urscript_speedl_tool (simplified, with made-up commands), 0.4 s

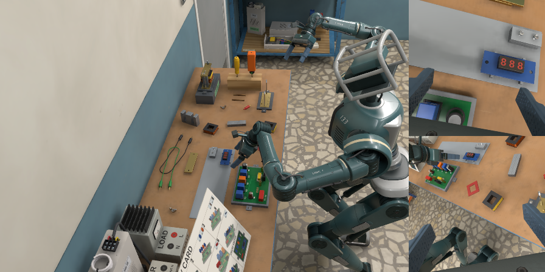R 318 1055 1663, -55 62 -56, -46 34 82, 110. L 3 1277 1254, -56 82 12, 21 0 98, 103. Base. Camera 1357, -7 67 74, 99 11 0

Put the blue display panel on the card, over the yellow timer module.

right: speedl(in_tool([0.000, 0.000, 0.000, 0.00, 0.00, 0.00]), a=5)
right: rq_move(0)
left: speedl(in_tool([0.053, 0.129, 0.105, 0.01, -0.07, 0.00]), a=5)
left: rq_move(2)
set_base([0.000, 0.000, 0.000])
